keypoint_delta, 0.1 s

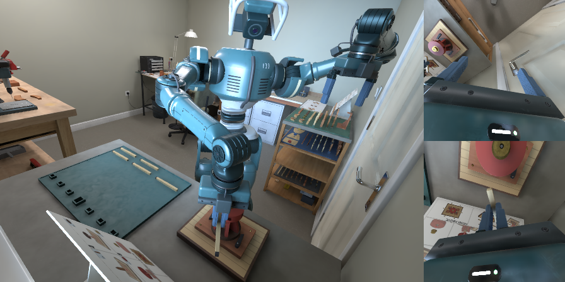R 60 398 342, 0 100 2, 100 0 -8, 9. L 418 127 595, 0 100 0, 99 0 11, 110. Base. Camera 575, 5 46 89, 99 -10 0

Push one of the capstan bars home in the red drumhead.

R526502495508500499491500500 L500500500 B500500500
